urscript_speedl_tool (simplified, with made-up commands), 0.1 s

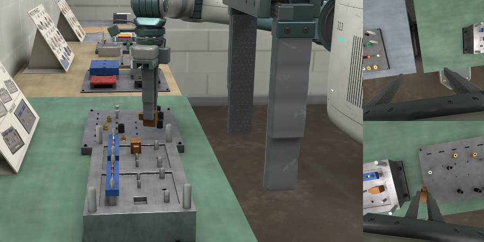R -69 350 1202, 0 100 0, 20 0 98, 21. L 70 157 445, 0 100 0, -12 0 99, 128. Base. Camera 435, 0 29 96, 100 -1 0

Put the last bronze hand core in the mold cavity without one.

right: speedl(in_tool([-0.073, -0.206, -0.061, -0.01, 0.00, 0.68]), a=5)
right: rq_move(255)
left: speedl(in_tool([0.000, 0.000, 0.000, 0.00, 0.00, 0.00]), a=5)
left: rq_move(0)
set_base([0.000, 0.000, 0.00])
